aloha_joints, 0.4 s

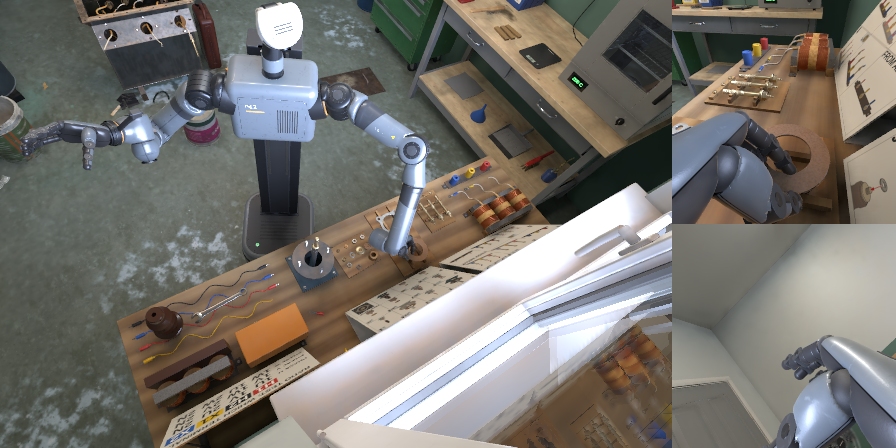R joints -7 42 23 139 -31 -55 130, 453 -461 629, 98 -8 17, -15 -89 43, 96, tips 17 -13 122, 29 106 123, 6 107 125, -18 107 121. L joints 69 71 -115 78 -113 73 15, 444 548 52, 36 44 -82, 83 -56 6, 7, tips 16 -29 124, 25 -60 125, 6 -44 67, -13 -41 60. Torso joints 743. Base. Camera 987 66 1344, -46 13 -88, 4 99 12
[1.209, 1.247, -2.005, 1.369, -1.980, 1.274, 0.265, 0.07, 0.016, -0.029, 0.124, 0.025, -0.060, 0.125, 0.006, -0.044, 0.067, -0.013, -0.041, 0.060, -0.125, 0.736, 0.404, 2.428, -0.546, -0.966, 2.271, 1.00, 0.017, -0.013, 0.122, 0.029, 0.106, 0.123, 0.006, 0.107, 0.125, -0.018, 0.107, 0.121, 0.743, 0.000, 0.000, 0.000]

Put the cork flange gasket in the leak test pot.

[1.226, 1.263, -2.004, 1.398, -1.981, 1.293, 0.268, 0.00, 0.018, -0.036, 0.123, 0.024, -0.053, 0.123, 0.006, -0.044, 0.066, -0.013, -0.041, 0.060, -0.126, 0.736, 0.405, 2.428, -0.545, -0.965, 2.270, 1.00, 0.017, -0.013, 0.122, 0.029, 0.106, 0.124, 0.006, 0.107, 0.125, -0.018, 0.107, 0.121, 0.743, 0.000, 0.000, 0.000]
